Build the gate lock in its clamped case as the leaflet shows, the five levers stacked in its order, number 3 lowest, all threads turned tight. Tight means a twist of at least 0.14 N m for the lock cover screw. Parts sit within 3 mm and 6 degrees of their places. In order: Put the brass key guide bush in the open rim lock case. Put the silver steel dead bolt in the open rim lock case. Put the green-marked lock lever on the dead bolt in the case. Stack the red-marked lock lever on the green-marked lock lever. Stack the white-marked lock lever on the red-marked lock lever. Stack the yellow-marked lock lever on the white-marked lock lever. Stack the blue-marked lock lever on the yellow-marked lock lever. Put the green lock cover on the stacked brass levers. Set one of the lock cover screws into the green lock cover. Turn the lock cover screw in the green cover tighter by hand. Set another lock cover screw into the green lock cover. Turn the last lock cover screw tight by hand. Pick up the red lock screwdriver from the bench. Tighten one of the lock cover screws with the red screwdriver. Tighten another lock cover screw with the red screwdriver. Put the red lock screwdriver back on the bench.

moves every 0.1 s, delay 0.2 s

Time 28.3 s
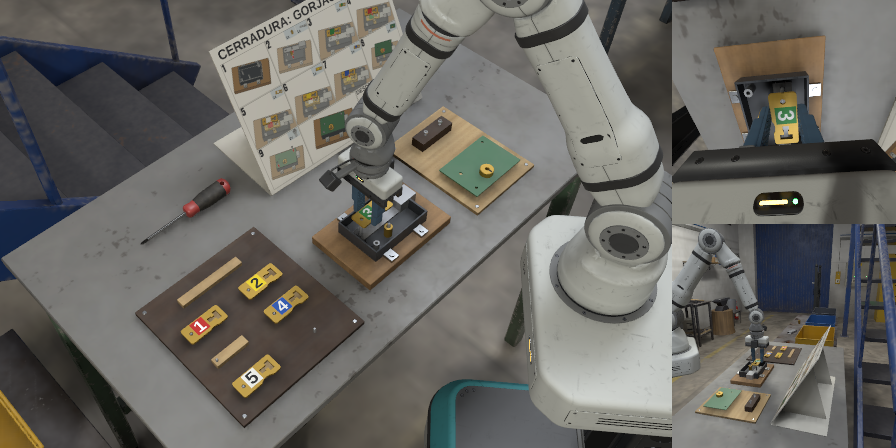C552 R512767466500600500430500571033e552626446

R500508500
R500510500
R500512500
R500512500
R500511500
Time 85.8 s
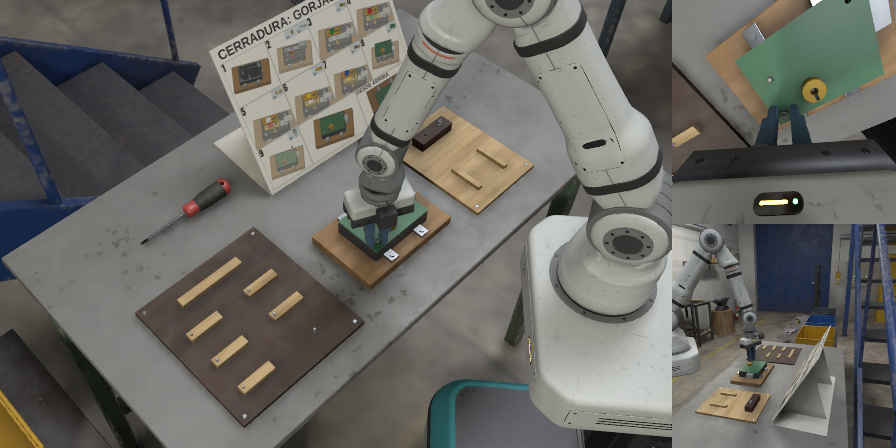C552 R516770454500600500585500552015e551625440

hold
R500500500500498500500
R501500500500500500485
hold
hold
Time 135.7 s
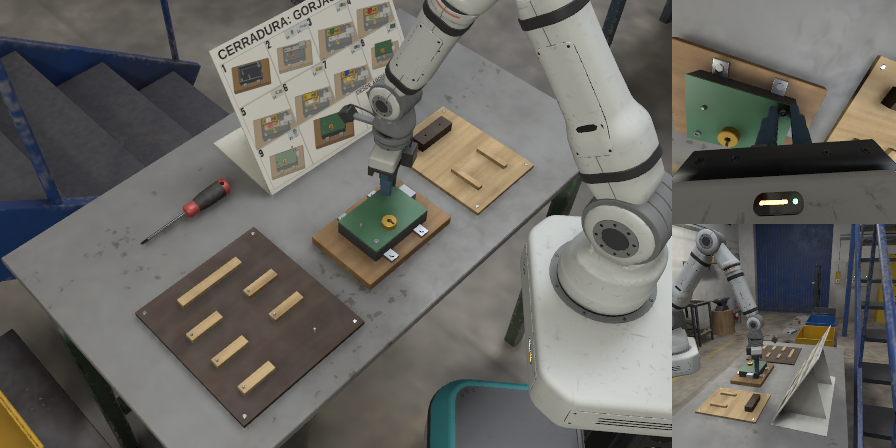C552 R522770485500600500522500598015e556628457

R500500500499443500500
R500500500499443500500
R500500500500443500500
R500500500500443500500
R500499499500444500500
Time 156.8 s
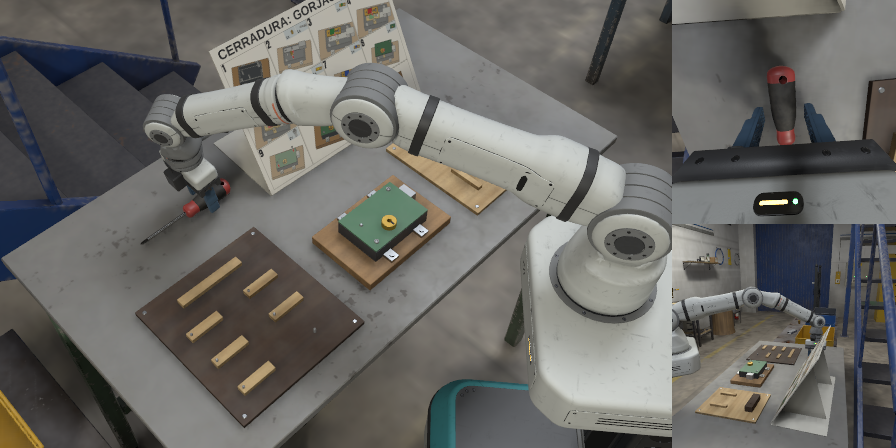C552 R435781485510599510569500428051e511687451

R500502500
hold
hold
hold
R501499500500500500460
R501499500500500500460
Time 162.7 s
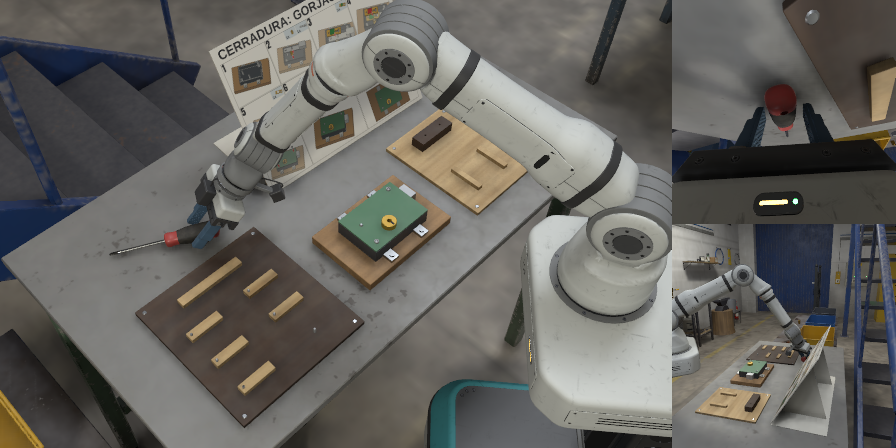C552 R433781465443581484527500404048e521661452

R501500500
R501500500500500500460
R500500500500500500460
R500500500500500500460
R500499500500500500463
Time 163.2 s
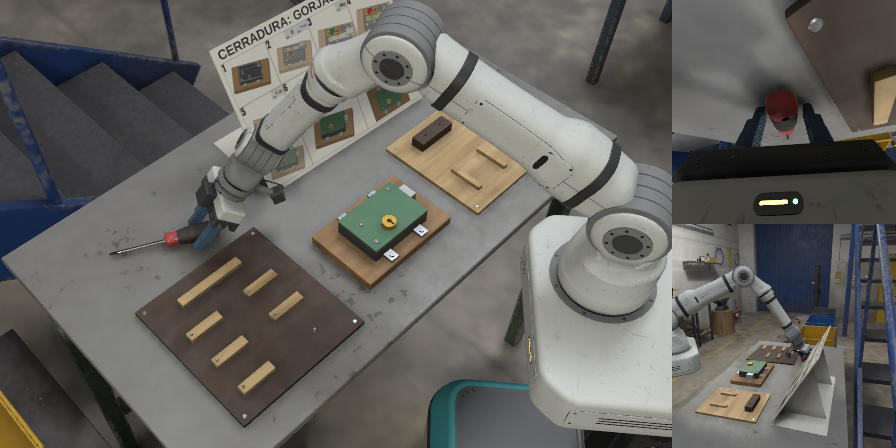C552 R433781465443581484527500404041e521662453

hold
hold
hold
hold
hold
hold
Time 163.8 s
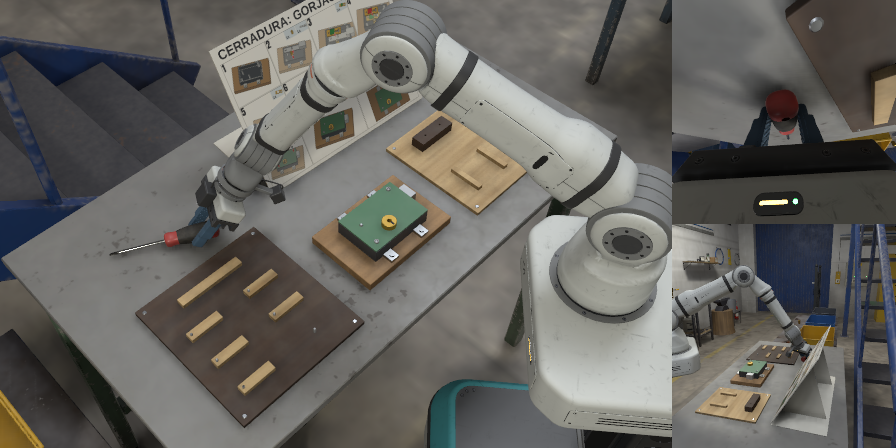C552 R433781465443581484527500404033e521662452

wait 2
R500497500
R500494500
R501489500
R502485500500500499500
R507476499500501496500
R513468498499501493500
R519459498499501491500
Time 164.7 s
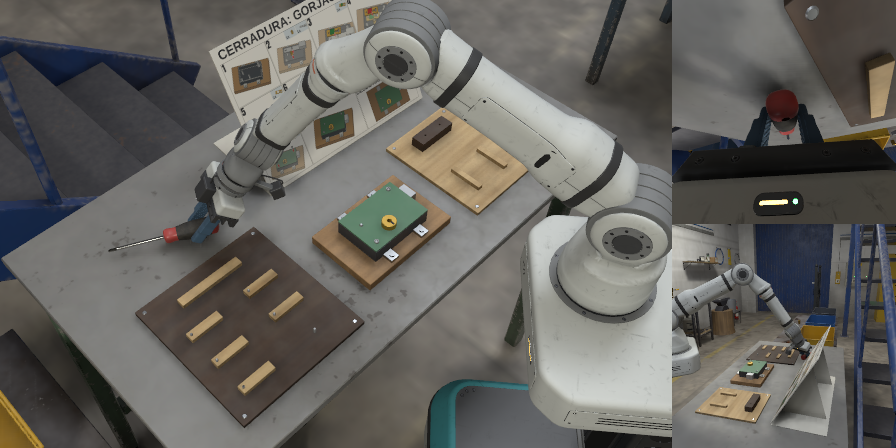C552 R433776465444582484527500404033e524656451

R524455498499502488500
R529454497499503485500
R533456496500503483500
R539460496500503480500
R544464497500504477500
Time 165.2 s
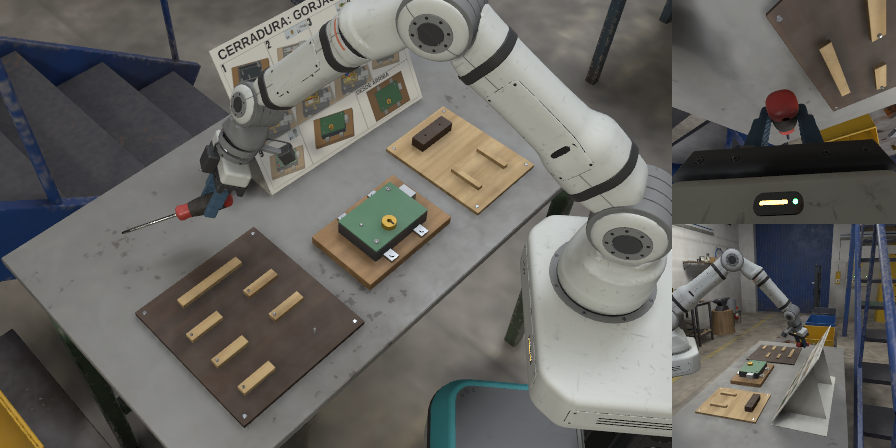C552 R445754463461591484523493403033e536639446

R548467497500505475500
R551470496501505473500
R553472495502505472500
R554473494502505472500
R554474494502505472500
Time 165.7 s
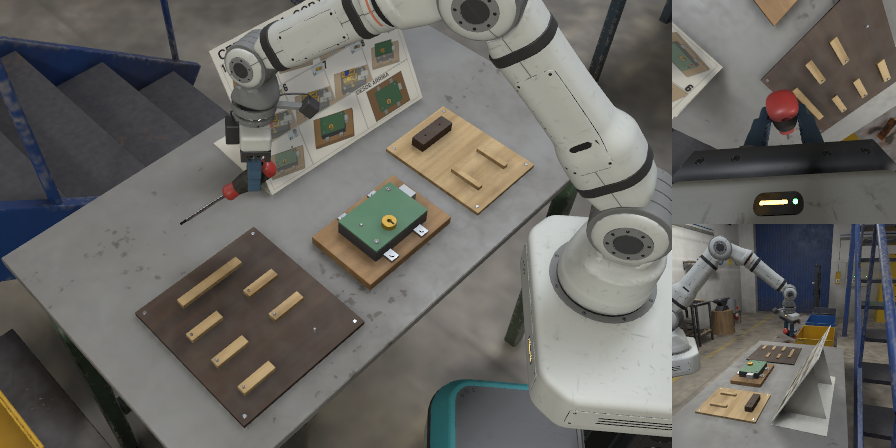C552 R469737461501599486511486402033e544630441

R555476494502505472500
R554480494503505472500
R553486493503505472500
R552494493504505472500
R550500494504504473500
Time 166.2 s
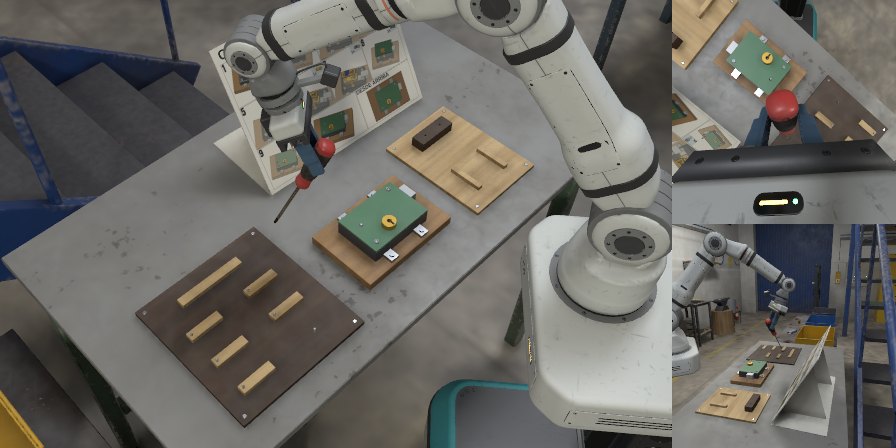C552 R497725458546588489495490401033e547628439

R541503496504503477500
R530504497503502483500
R516503497501501491500
hold
R501500499
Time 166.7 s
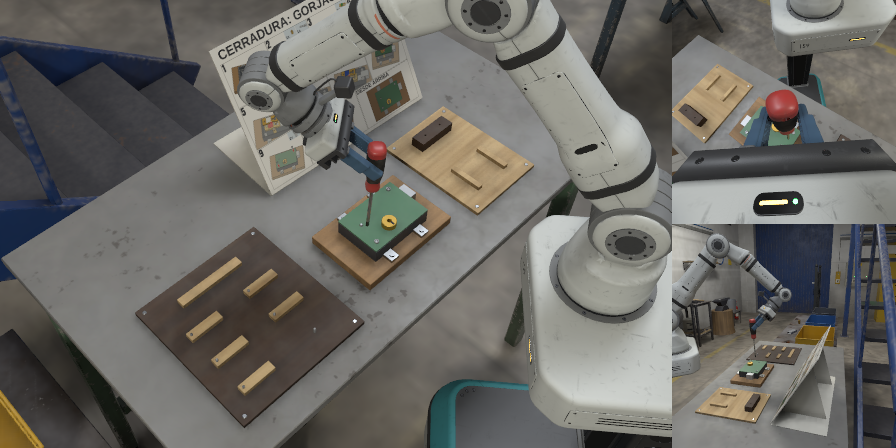C552 R518726456576565491487501401033e543630439

hold
R500501499
R499506493500501500500
R499510488500503500500
R499510490
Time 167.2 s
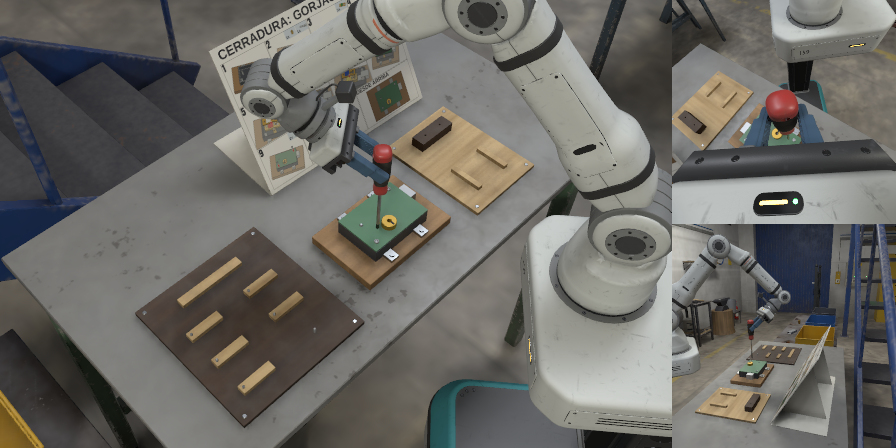C552 R518727455576564490487500401033e543631439

R500507496
R501505500
R500504500
R500504500
R500504500500501500500
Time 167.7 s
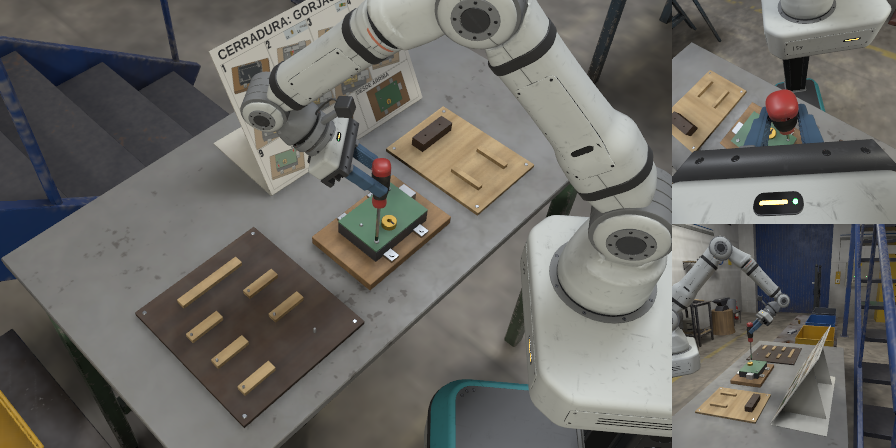C552 R518731452576564488485500401033e541632438

R500503499500508500500
R500504499499514500500
R500504499499518500500
R500504498500519500500
R500504498500519501500
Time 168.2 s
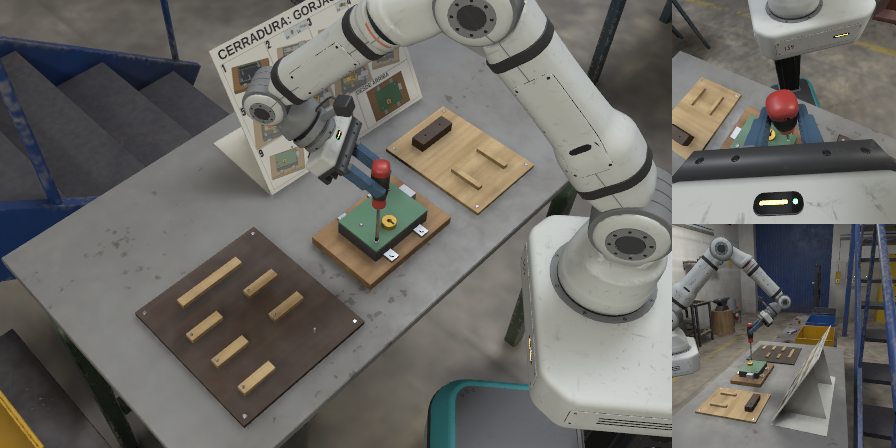C552 R518731452574563476469500405033e541633442

R501504498500519501500
R500504498500519500500
R500504498500519500500
R500504498500519500500
R500504498500518500500
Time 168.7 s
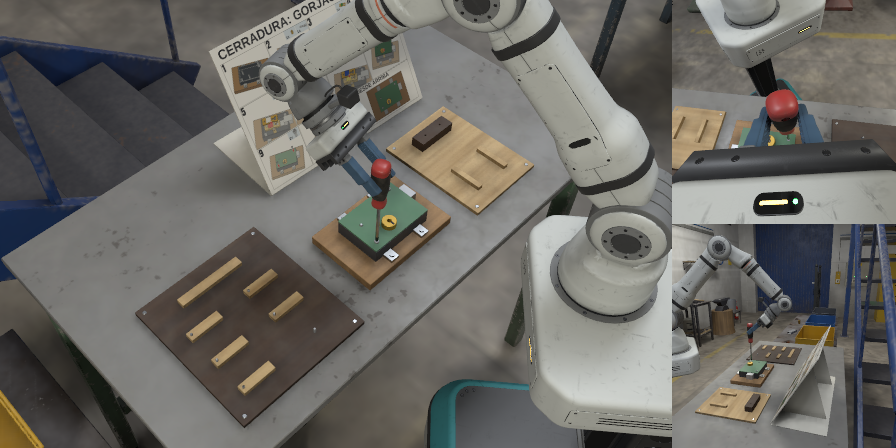C552 R517731452562564454440500420033e545632448

R500503498
R500501499500502500500
R500497498
R501492499
R505487503499500500500
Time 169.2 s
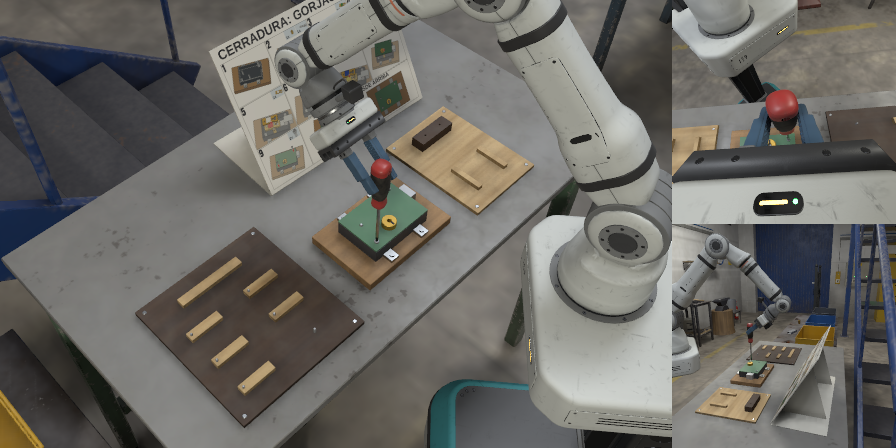C552 R517731451555564446429501429033e547631450

R507486507
R505491505
R502497502
hold
hold
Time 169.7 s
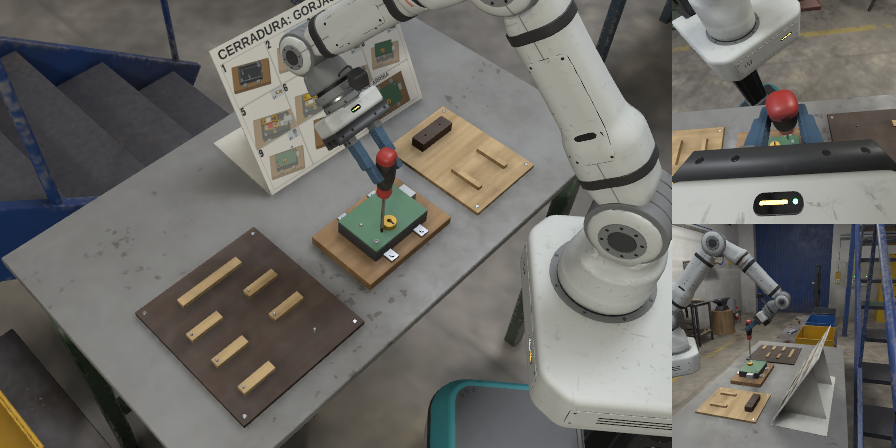C552 R519726453554564445429500429033e550629450

hold
hold
R501495508500497500500
R503490518501493501500
R505490531501488501500
R506494541501483501500
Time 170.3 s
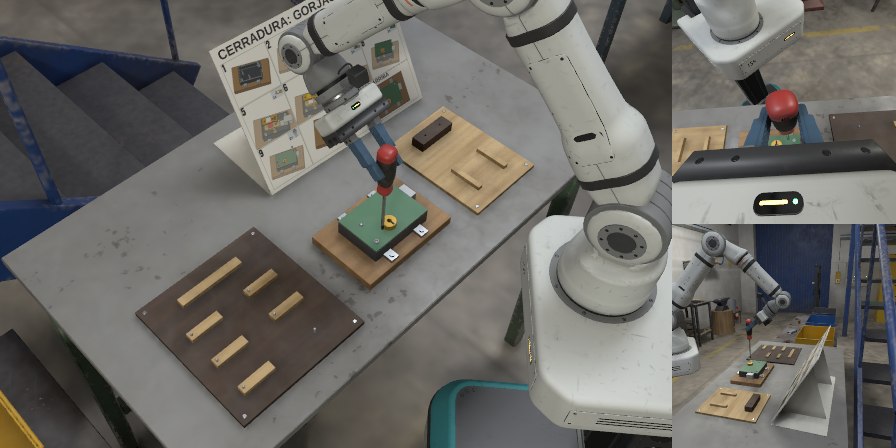C552 R520724456557564448433500426033e551629450

R506501546500481500500
R506506545500481499500
R505508537500484498500
R504507526500489498500
R502504514499494499500
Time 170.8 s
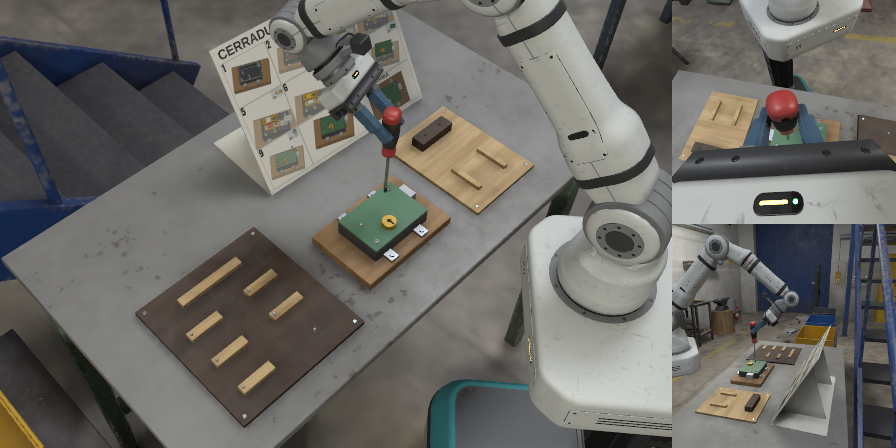C552 R523725478569564468458500409033e547634456

hold
hold
hold
hold
hold
R500501499
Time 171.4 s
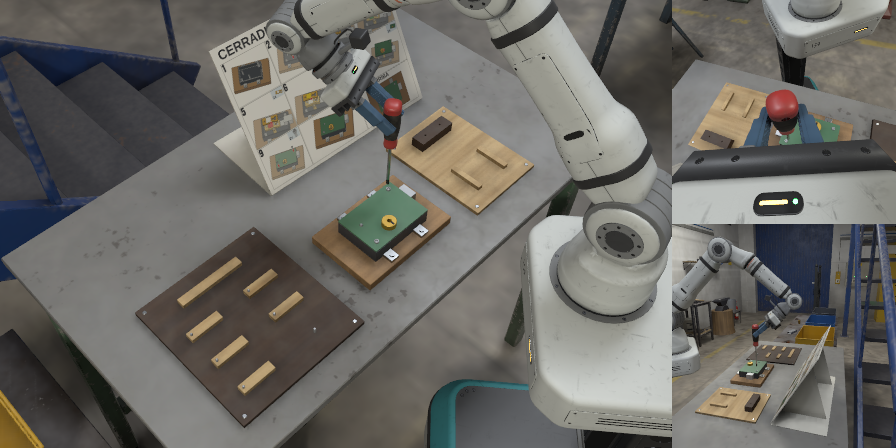C552 R523726481572563471462500407033e546635457

hold
hold
hold
R502504503500499500500
R503509505
R503510504500499500500
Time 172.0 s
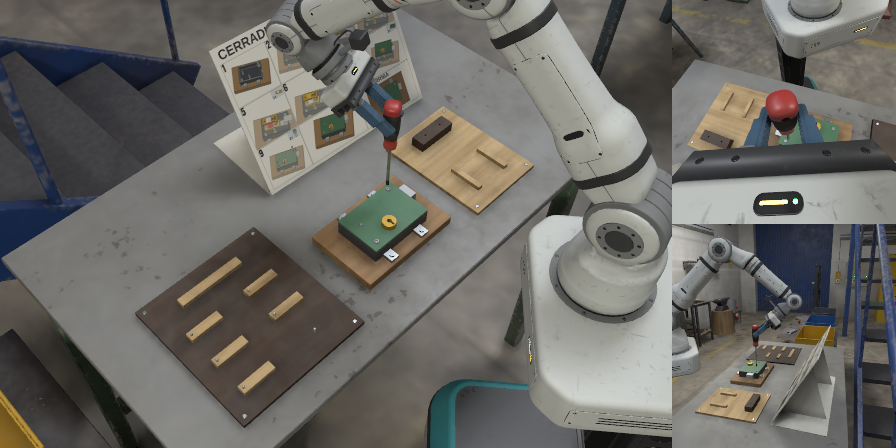C552 R523727482572563471463500407033e546636457

R501507501
R500505500
R500504500
R500504501
R500504500500501500500
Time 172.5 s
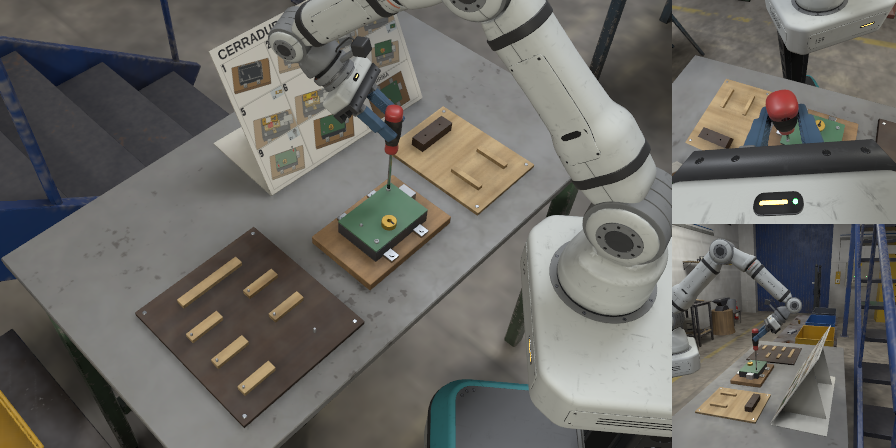C552 R524731483572564472464500407033e544637458

R500503499500507500500
R500503499500513500500
R500503499499516501500
R500503498500517501500
R500503498500518500500
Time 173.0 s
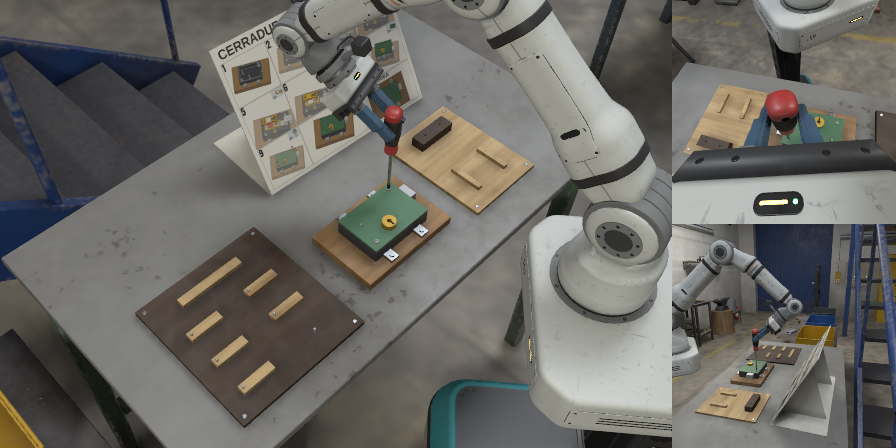C552 R524731483567563462451500413033e545638461

R499503498500518500500
R499504498499518500500
R500504498500518500500
R500504498500518500500
R500503498500516500500
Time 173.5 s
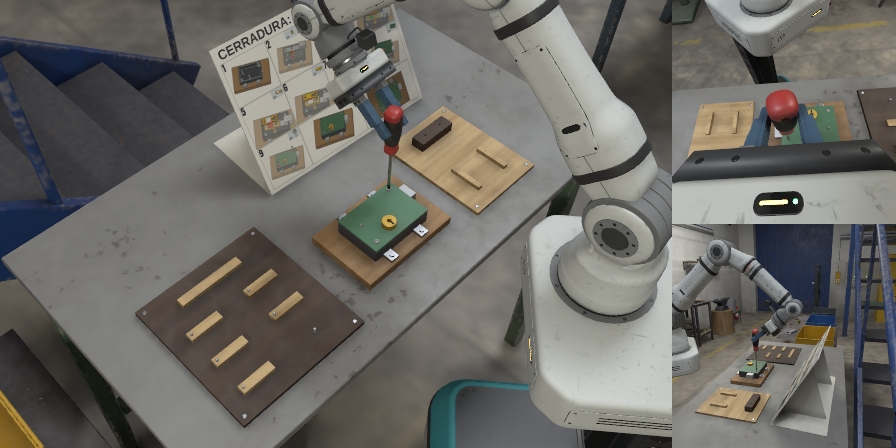C552 R524731482553564444427500432033e549638466

R500502498
R500501498500502500500
R500497499
R500492499
R496486496
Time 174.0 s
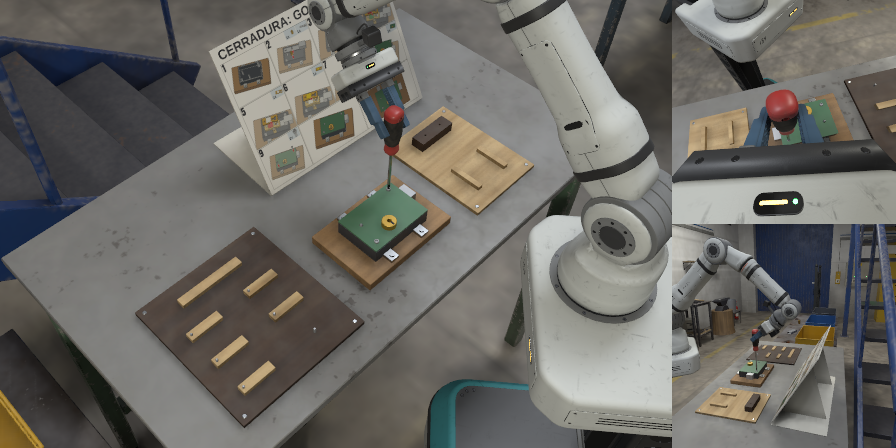C552 R523731482545564438419501442033e552637468

R493485494
R494492496
hold
R500500500
hold
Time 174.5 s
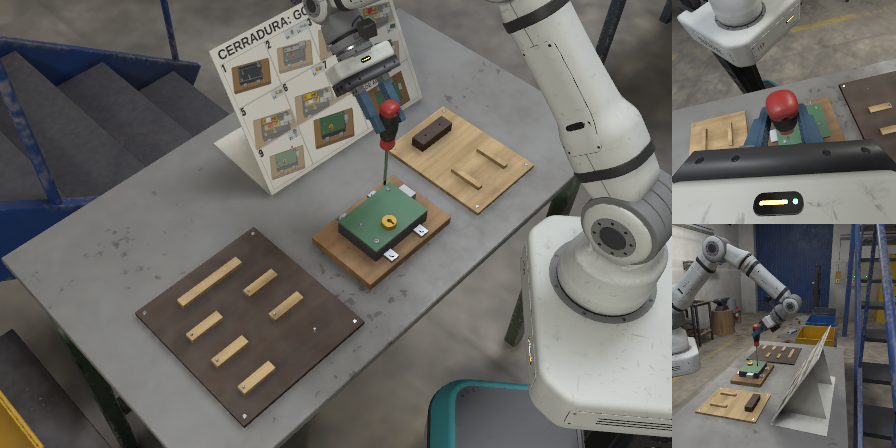C552 R521726480545564437419500442033e552635466

R499499499500500501500
R491496498500498505500
R482494496500496511500
R469493494501494518500
R460494493502492523500
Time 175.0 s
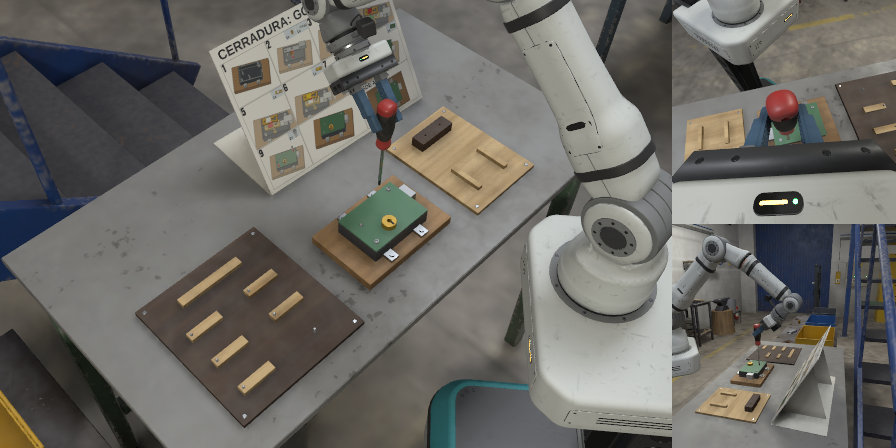C552 R518725479541567439420494440033e552634464

R456498492503490526500
R455504491504489526500
R454510492505489526500
R453514492506488526500
R453518493507487526500
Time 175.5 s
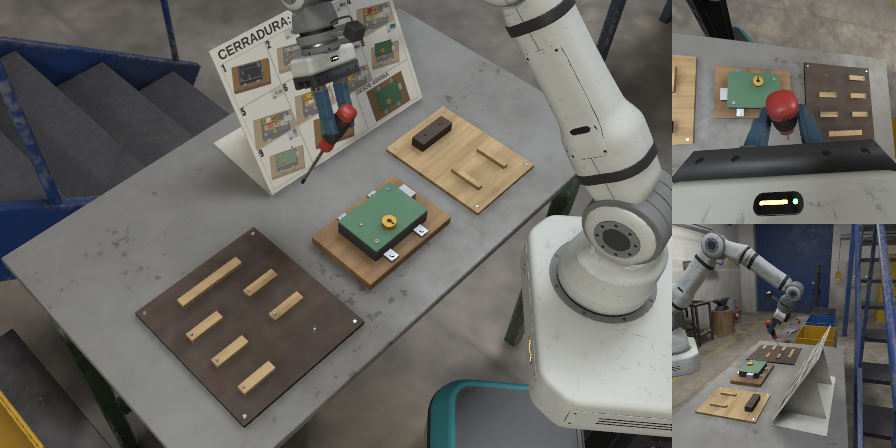C552 R495725475518584448442467426033e551632458

R454521492507487525500
R454523492508487524500
R454522493509487524500
R453522492510487524500
R454524492511487524500
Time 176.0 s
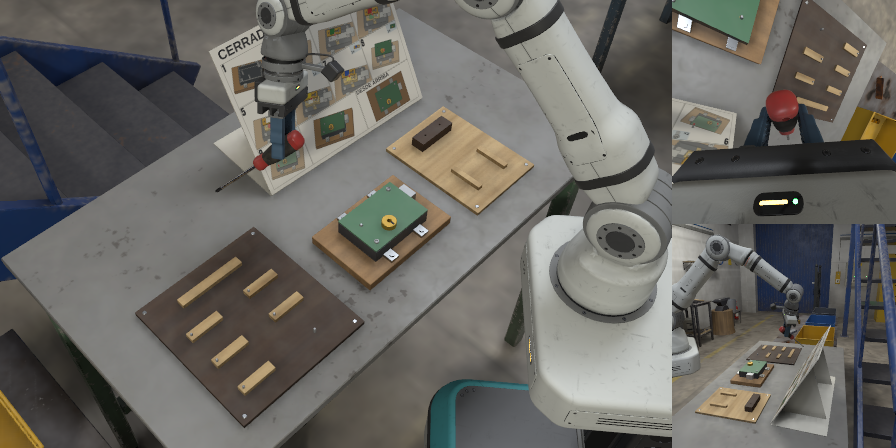C552 R471736471490592462478460411033e546634453

R454529492512488523500
R455532492512488522500
R459537493512489520500
R463542494512490518500
R469546495511491516500
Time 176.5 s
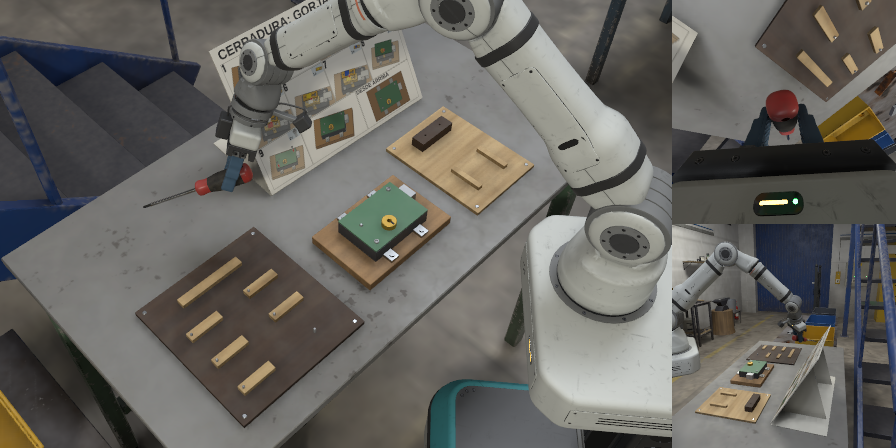C552 R447751467461589475512478403033e536641451

R473548496509493513500
R478545497508495510500
R483539498507496508500
R491529499504498505500
R497520500502499502500
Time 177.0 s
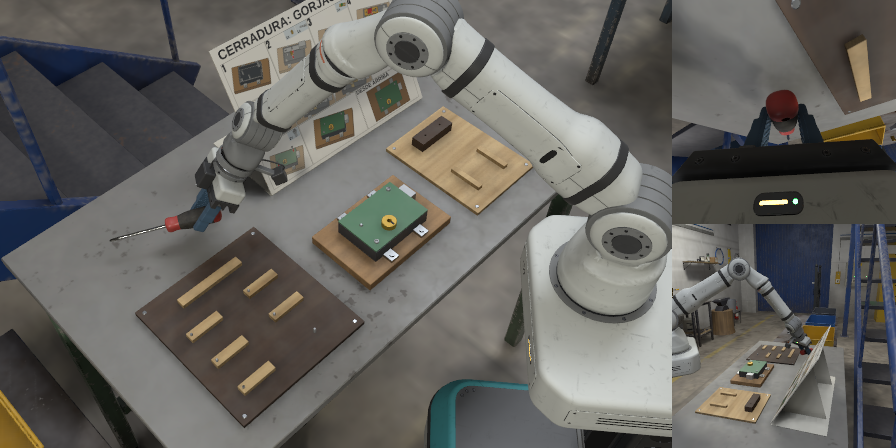C552 R433774465446582483527498404033e524657452

R500512500
R500507499
R501505500
R501503500
hold
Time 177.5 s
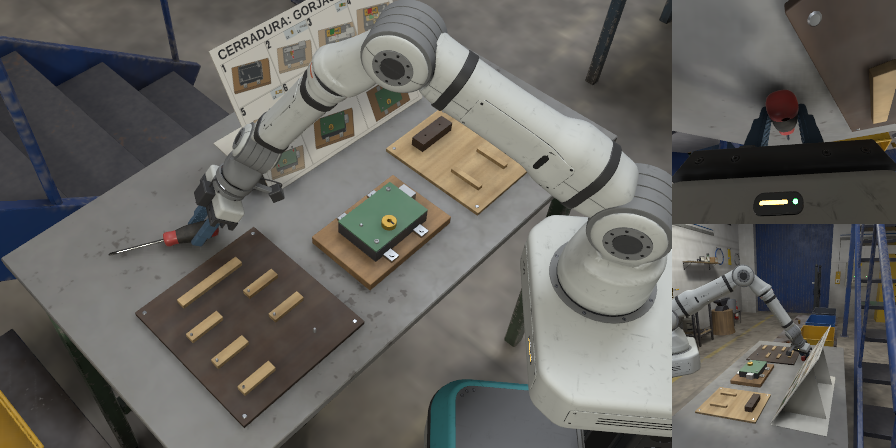C552 R433781465444582484528500404033e521661452

hold
R500500500500500500515
hold
hold
hold
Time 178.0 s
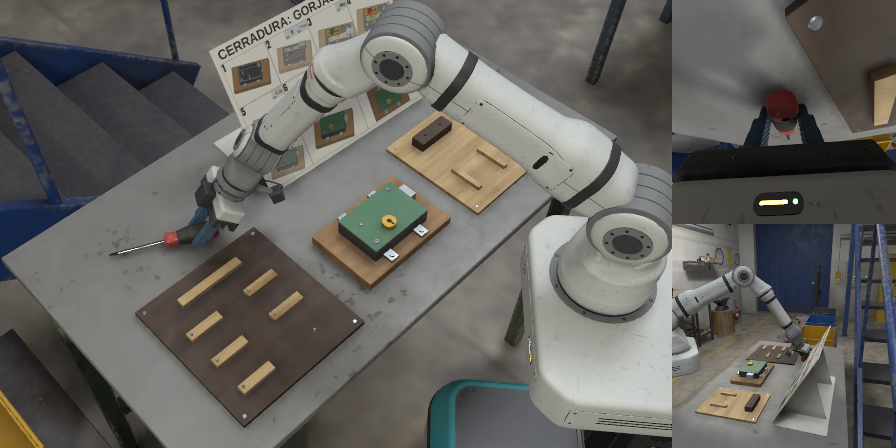C552 R433781465444582484528500404042e521662452

hold
hold
R500500499500500498500
R500499499501500493500
R499498499503500489500
R498497499504500486500
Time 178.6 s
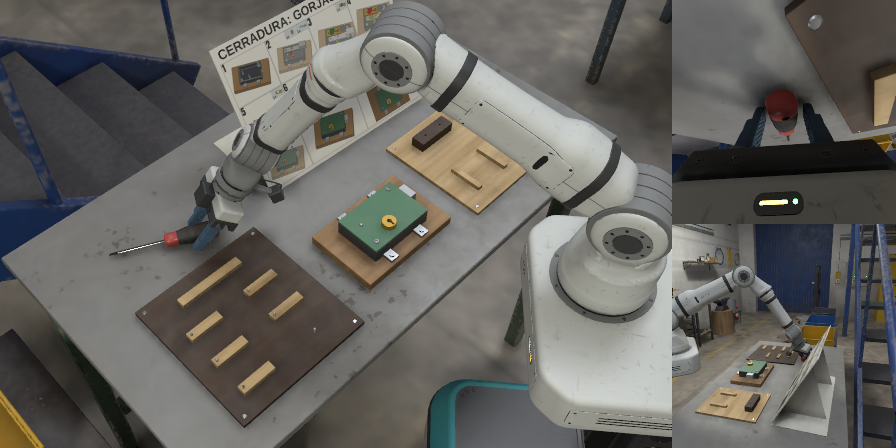C552 R433781465448584484528499404048e521662452

R498498500505500485500
R499498501505500483500
R499499500506500482500
R499500501506501481500
R498500500506501480500
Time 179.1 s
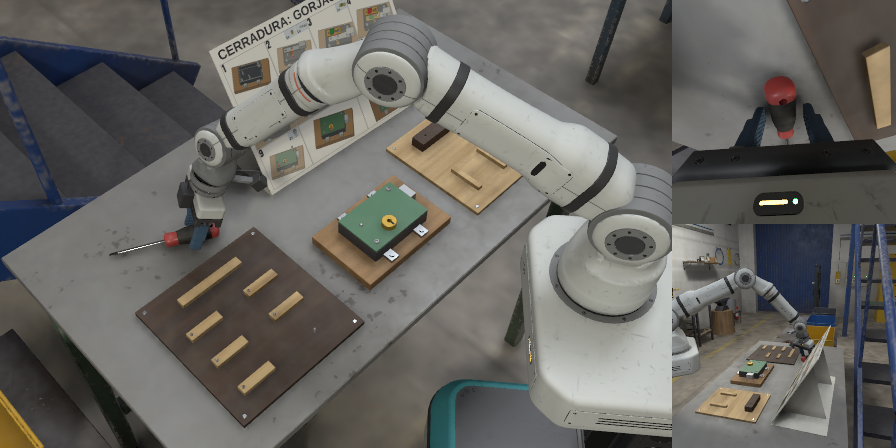C552 R432780464473596491528499404048e517666447

R498500501506501480500
R498500500506500481500
R498500499505500484500
R499500499504500487500
R500500499503500492500
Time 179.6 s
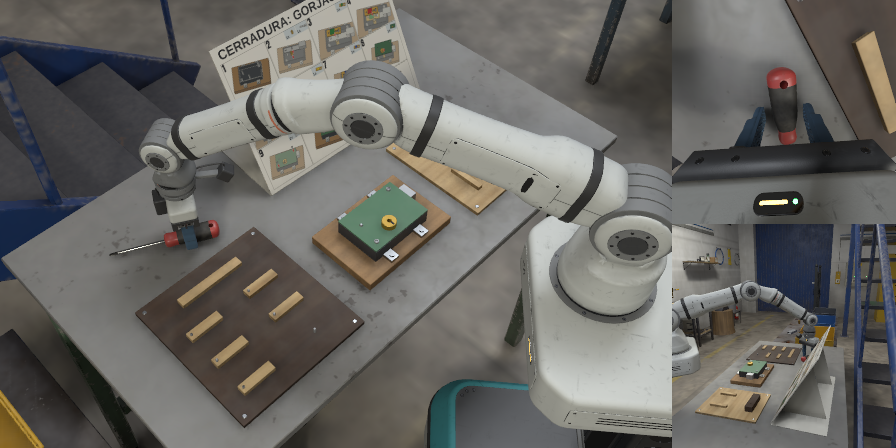C552 R430780464507600501527499404048e509684443

hold
hold
hold
R500502500
R500503500
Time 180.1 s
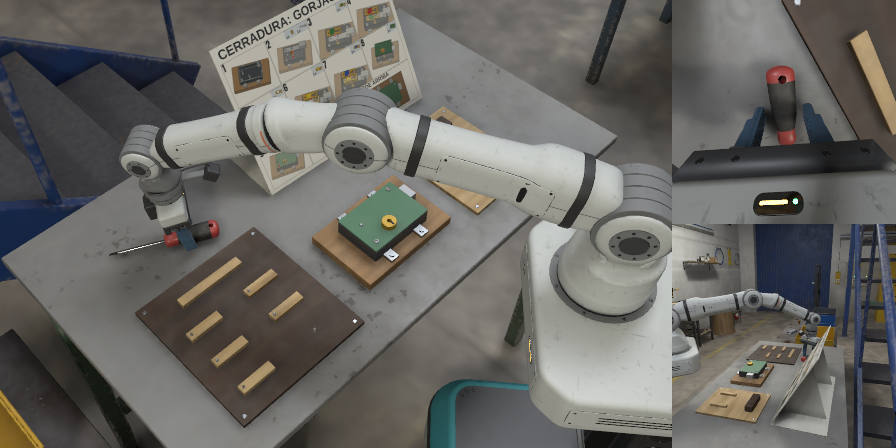C552 R430780464514599504527500404048e508690442

R500503500
R500503500
hold
hold
R500499500500499500460
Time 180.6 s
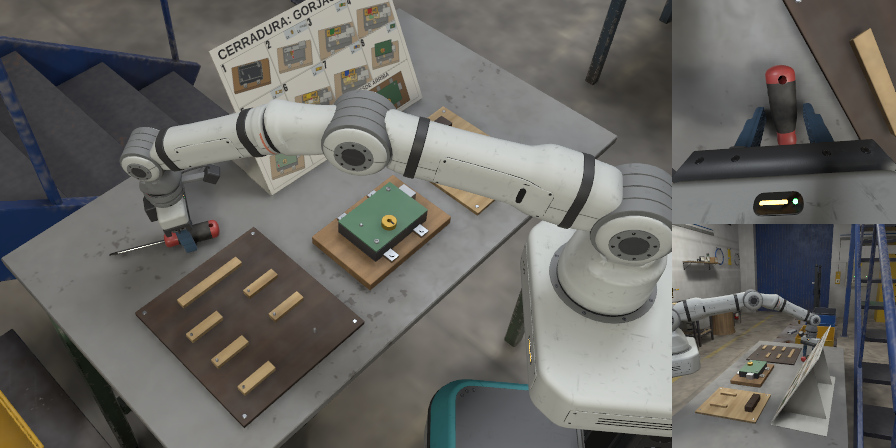C552 R430782464514599504527500404048e508691442

R500499500500499500460
R500500499500500500460
R501500499500500500460
R501500500500500500466
hold
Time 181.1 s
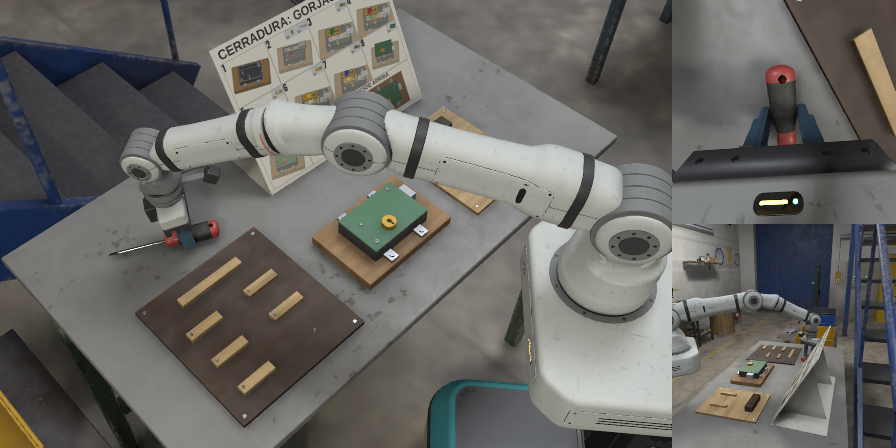C552 R430782463514599504528500404033e507691442

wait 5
R500500501
hold
hold
hold
R500497500
R501493501
R502486506500496500500
R503483513500491500500
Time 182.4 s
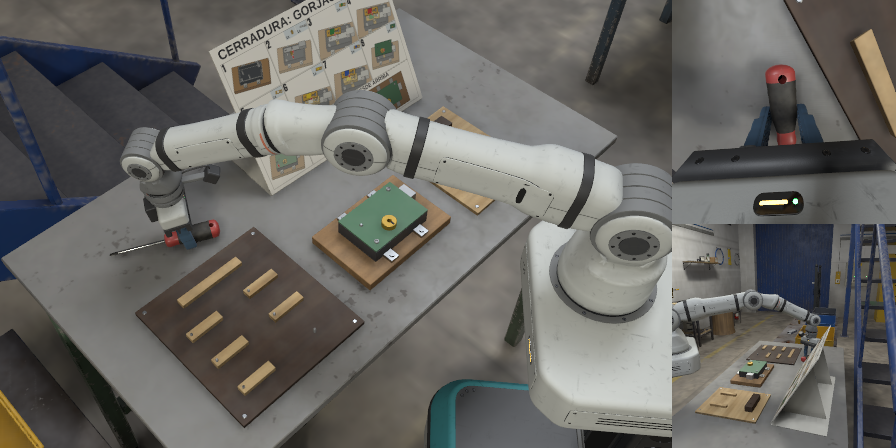C552 R430781464514599504528500404032e508690442

R505486523499485500500
R506494530499481500500
R507499533500479500500
R507501532501479500500
R506507526501482500500
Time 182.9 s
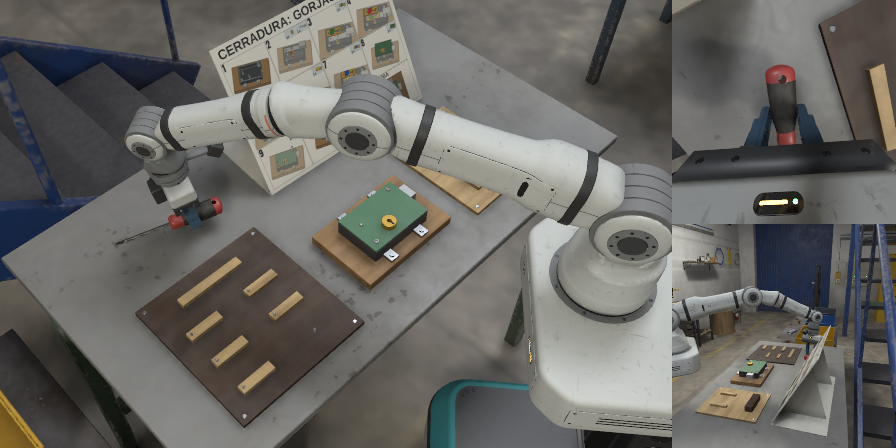C552 R433776474512599506550499413032e510686447

R504513519500487500500
R501513510
R500508503
R501504500
R501502500
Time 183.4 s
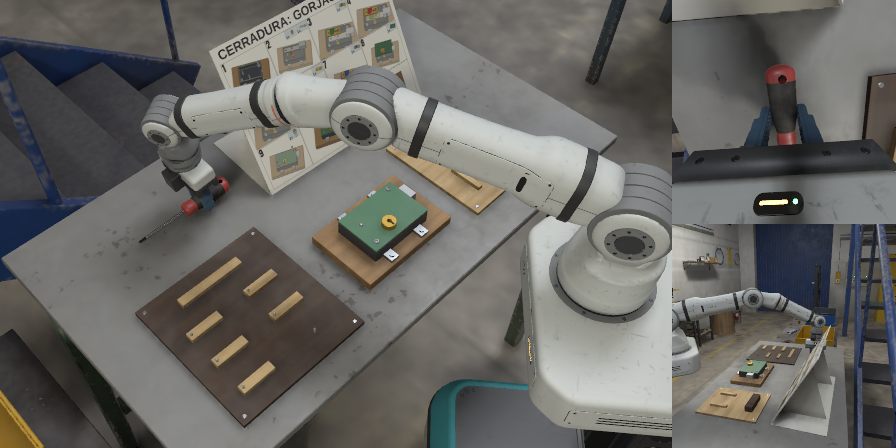C552 R435781485511599509569499427032e511689451

R500501500
hold
hold
hold
R500500500500499500514
